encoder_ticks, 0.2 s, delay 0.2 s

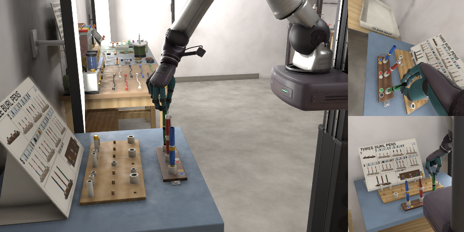R joints -4 41 -29 108 76 55 -132, 502 -32 166, 0 -1 -100, 56 83 -1, 5, tips 16 36 123, 24 57 125, 6 56 125, -10 43 56, -22 41 51. Torso joints 819. Base. Camera 542 1093 514, -6 -95 -32, -100 7 -1
2001,2517,1720,3276,2917,2676,550,5,16,36,123,24,57,125,6,56,125,-10,43,56,-22,41,51,819,0,0,2048

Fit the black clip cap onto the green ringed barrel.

2004,2524,1723,3272,2917,2678,542,0,16,56,116,21,46,120,5,46,119,-10,43,56,-21,41,51,819,0,0,2048
